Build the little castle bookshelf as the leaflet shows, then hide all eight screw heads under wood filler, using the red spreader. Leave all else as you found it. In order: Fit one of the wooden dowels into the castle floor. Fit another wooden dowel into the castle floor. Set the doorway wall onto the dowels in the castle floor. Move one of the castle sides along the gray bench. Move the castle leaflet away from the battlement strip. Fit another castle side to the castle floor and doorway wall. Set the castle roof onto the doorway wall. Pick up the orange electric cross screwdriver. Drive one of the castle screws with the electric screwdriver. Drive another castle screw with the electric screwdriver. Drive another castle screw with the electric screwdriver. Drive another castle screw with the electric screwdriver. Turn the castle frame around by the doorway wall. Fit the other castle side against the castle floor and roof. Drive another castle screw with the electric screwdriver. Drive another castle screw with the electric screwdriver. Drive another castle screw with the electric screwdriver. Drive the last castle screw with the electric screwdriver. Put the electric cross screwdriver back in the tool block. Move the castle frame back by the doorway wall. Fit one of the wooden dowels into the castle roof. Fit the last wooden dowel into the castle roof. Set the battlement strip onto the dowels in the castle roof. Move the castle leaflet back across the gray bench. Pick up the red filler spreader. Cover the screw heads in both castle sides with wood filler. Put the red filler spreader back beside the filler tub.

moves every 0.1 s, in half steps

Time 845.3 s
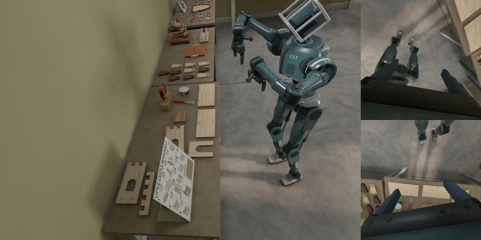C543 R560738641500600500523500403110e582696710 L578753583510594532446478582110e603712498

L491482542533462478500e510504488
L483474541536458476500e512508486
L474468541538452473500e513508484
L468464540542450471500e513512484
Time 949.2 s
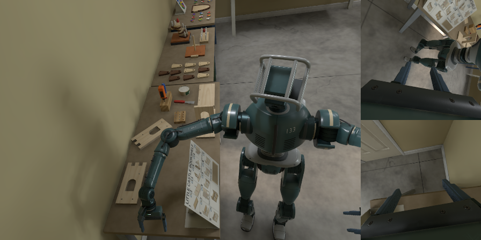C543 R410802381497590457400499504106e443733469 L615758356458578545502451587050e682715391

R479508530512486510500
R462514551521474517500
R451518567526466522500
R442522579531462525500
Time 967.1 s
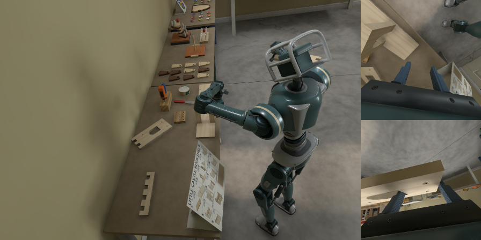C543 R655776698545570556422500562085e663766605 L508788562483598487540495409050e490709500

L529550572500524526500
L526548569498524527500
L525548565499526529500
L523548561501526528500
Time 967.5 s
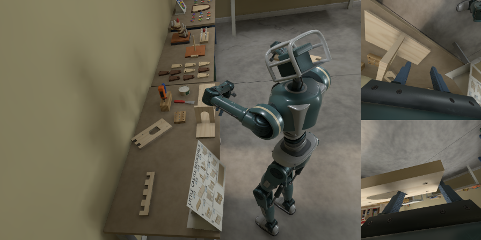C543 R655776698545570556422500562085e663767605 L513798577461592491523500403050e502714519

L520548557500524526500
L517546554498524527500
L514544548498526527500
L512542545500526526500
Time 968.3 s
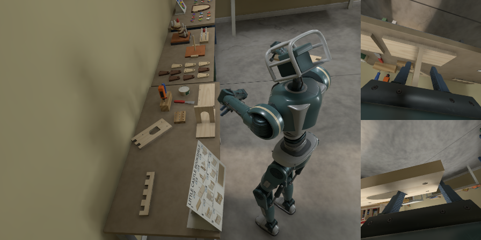C543 R656776698545570556422500562085e662767605 L518816594431572507491500400050e525733537

L501506506
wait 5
L500500498
hold
L498500498
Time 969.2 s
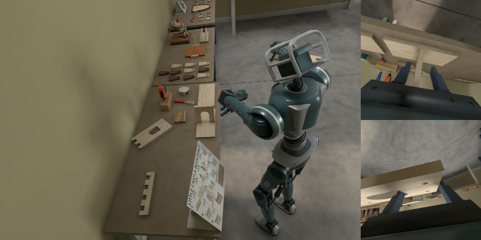C543 R656776698545570556422500562085e662767605 L519816595430571508490501401050e525735537

hold
hold
L492512499e493518493
L482526501e492536491
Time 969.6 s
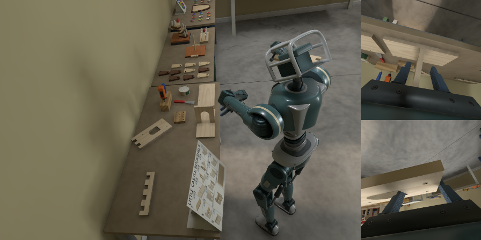C543 R656776698545570556422500562085e662767605 L518817595430571508490501401050e525736536

L468546501e491554485
L458556503e495558485
L458558503
L462548504
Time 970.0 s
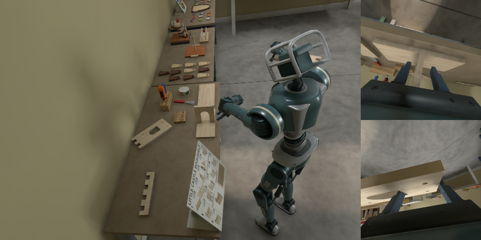C543 R655776698545570556422500562085e662767605 L510828595430571507490500400050e524747534

L470538503e504540487
L476532502
L482524499
L488512502
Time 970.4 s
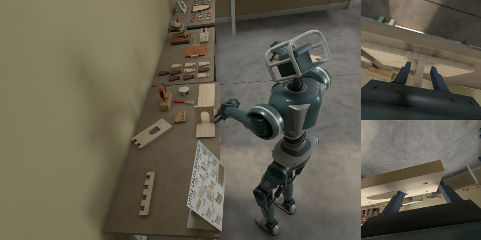C543 R655776698545570556422500562085e662767605 L504835595430571507490501400050e525754532

L494506501
hold
hold
L502498500500500500460
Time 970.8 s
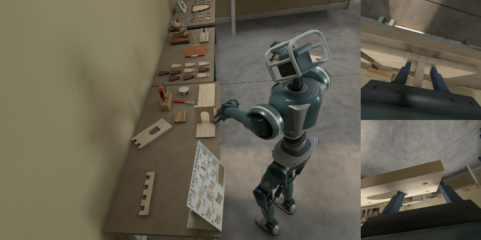C543 R655776698545570556422500562085e662767605 L503836596430571507490501401050e526755532

L500498500500500500460
L500500500500500500460
L500500500500500500461
hold
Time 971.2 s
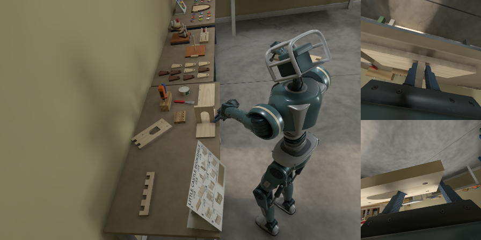C543 R655776698545570556422500562085e662767605 L503836596430571507490500401018e526755532

hold
hold
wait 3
L500488498
L500474498
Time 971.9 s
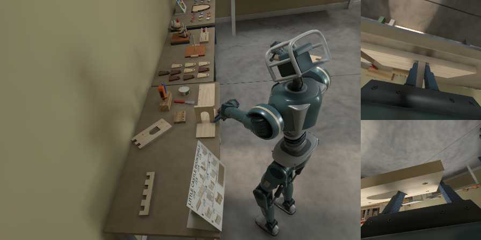C543 R655776698545570556422500562085e662767605 L504835595430571507490500401018e525754531

R500496498 L496450501
L498432500
L500418500
L502422500
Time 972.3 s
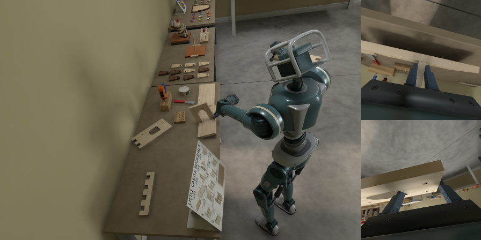C543 R655776698545570556422500562085e662767605 L504823596431572507490500401018e518746531

L500440500
L500464498
L498480498
hold
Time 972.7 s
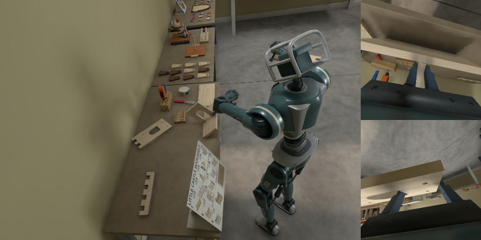C543 R655776698545570556422500562085e662767605 L504815596431572507490501400018e515741530

hold
hold
L502496500501500504500
L502494500
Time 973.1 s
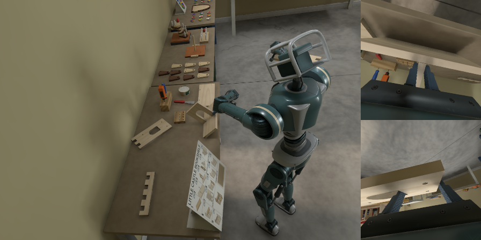C543 R655776698545570556422500562085e662767605 L504814596430571507490501400018e516741530

L502478500
L500456500e492468501
L500428500e486454498
L500414498e483446495
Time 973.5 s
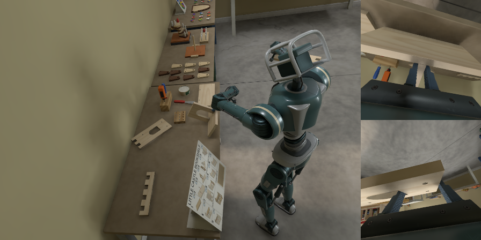C543 R655776698545570556422500562085e662767605 L504804596430571507490501401018e514735530

L500422498
L500442498
L500470498
L500488500
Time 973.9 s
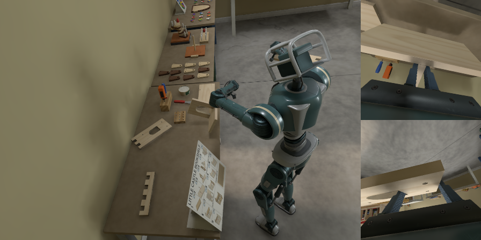C543 R655776698545570556422500562085e662767605 L504794596430571507490501400018e511728529

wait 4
L502496500
hold
hold
hold
B504499500
B515494499
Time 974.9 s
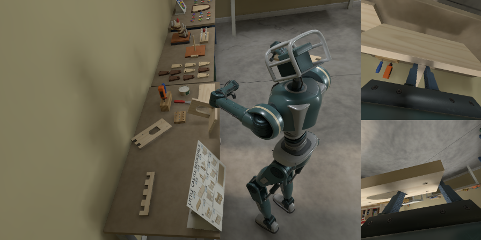C543 R655776698545570556422500562085e662767605 L504794596430571508490501401018e511728529

B530488498
B542484498
B548482498
B545483498
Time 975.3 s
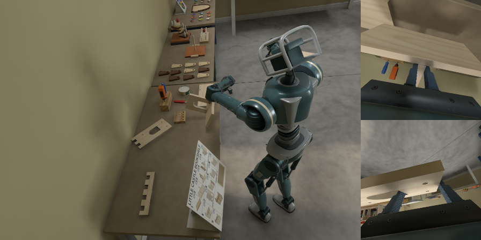C543 R651776714545570555422501563085e657767621 L499795613430571508489501401018e506728546

B536486498
L503492495 B521492499
hold
hold
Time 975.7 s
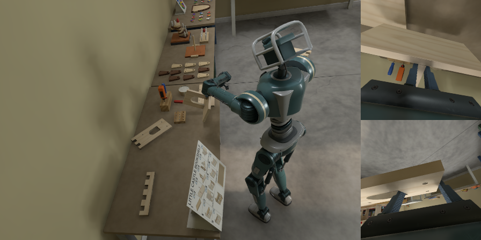C543 R648777726545570555422501563085e654767632 L495795625430571508489500401018e502728557

hold
hold
hold
hold
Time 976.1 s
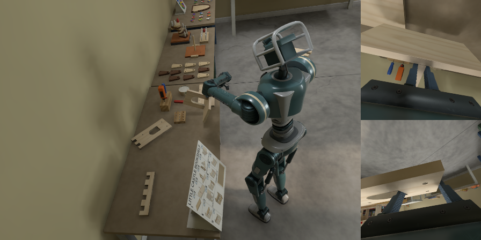C543 R648776724545570555422501563085e654767631 L496794624430571508489501401018e503728556

hold
hold
hold
L495496493502496502500
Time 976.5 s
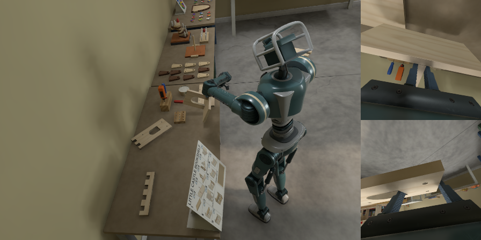C543 R648776724545570555422500563085e654767631 L496794624430571508489501401018e503728557

L487492482504490499500
L472490468508480497500
L463488460511472496500
L457488452513466496500
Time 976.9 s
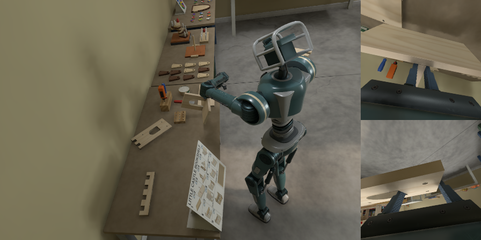C543 R648776724545570555422500563085e654767631 L490793618432573503503506400018e498728552

L457488450515466493500
L455490451515466493500
L455490451513466494500
L455490449513464494500e467492459
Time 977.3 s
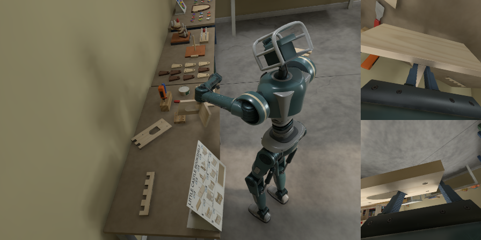C543 R648776724545570555422500563085e654767631 L481792607437578493529516406018e489728544

L455490451513464494500e468492457
L455490451513466496500e471496458
L457492450513466496500e470496454
L455492451515466493500
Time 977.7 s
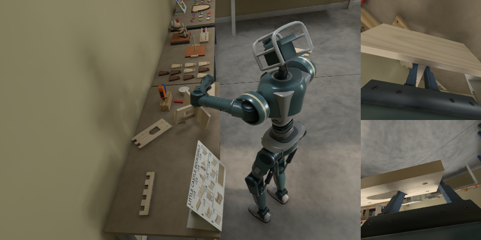C543 R648776724545570555422500563085e654767631 L471791597445582486554522419018e483727534

L455494453513466494500
L457496452513466494500
L457496452513466494500
L457496452513466494500
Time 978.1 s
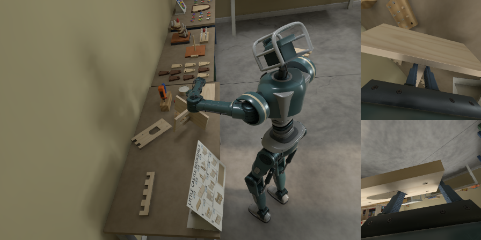C543 R648776724545570556422500563085e654767632 L461790586454587482574526438018e478728524

L455498453513466494500
L455500453515466493500
L456500455515466493500e486498456
L458502454513466494500e490500455
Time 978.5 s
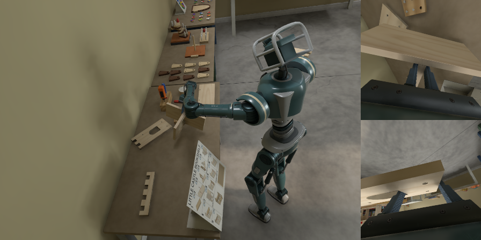C543 R648776724545570555422500563085e654767632 L452791576465592481589526462018e474728513

L458502454513464494500e491500459
L457504452513464494500
L456506455513466494500
L456504457515466493500
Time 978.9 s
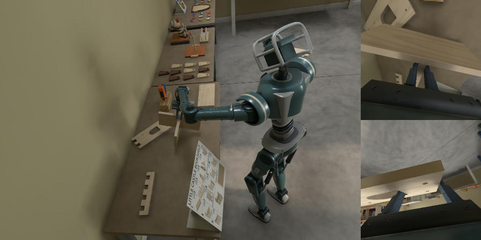C543 R648776724545570556422500563085e654767632 L442793566476595482597523490018e473729504

L456508455515466493500
L456508455513466494500
L456508455513466494500
L456508457515466493500
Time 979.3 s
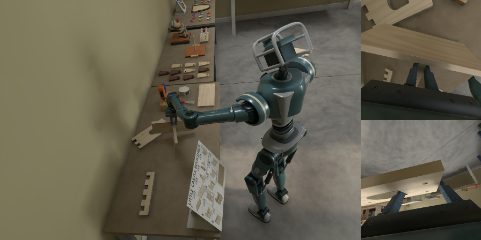C543 R648776724545570555422500563085e654767632 L433796557485598487597517517018e472731496

L456510457515464493500
L456510457513466494500
L456510457513466494500e501500482
L456510459513466494500
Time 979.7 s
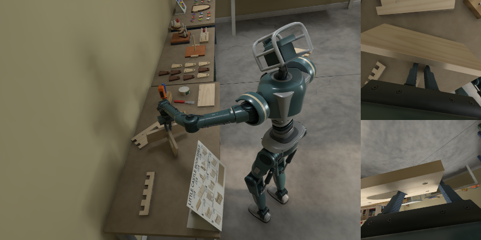C543 R648776724545570555422500563085e654767631 L423799547494600495590508543018e472733491

L461510460513470494500
L470510469510478496500
L479504481506486499500
L491498493504494501500
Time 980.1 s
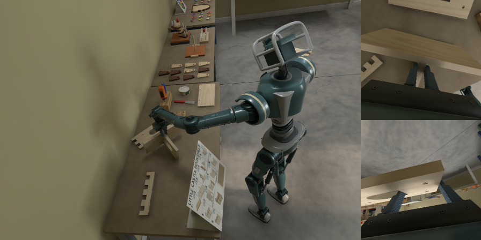C543 R648776724545570555422500563085e654767631 L416801541498600501581501559018e473734490

L499498496502498502500
hold
hold
L500498500498500498500
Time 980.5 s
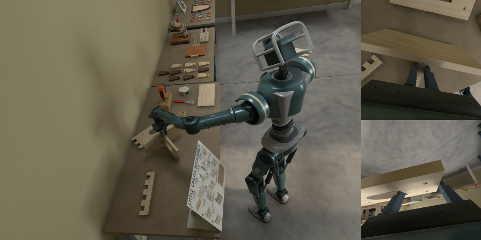C543 R648776724545570555422500563085e654767631 L416801540498600502580501560018e473734490

L500502500493500495500
L500508502486500490500
L500512500482500487500
L500512500480500487500
